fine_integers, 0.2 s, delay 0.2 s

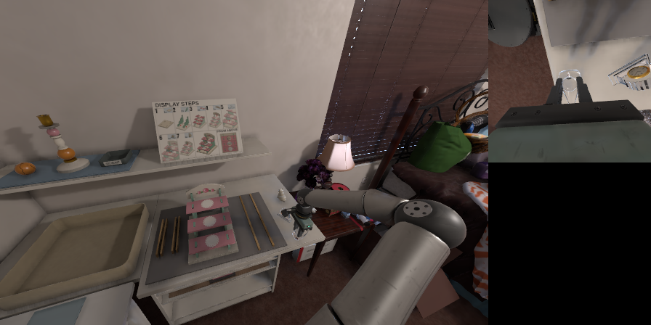R 441 -273 47, 0 0 -100, 100 -3 0, 26. Camera 20 124 743, 83 -24 -51, -28 -96 0
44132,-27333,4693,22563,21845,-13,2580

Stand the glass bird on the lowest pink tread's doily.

44723,-21285,9935,22544,21844,-24,2137
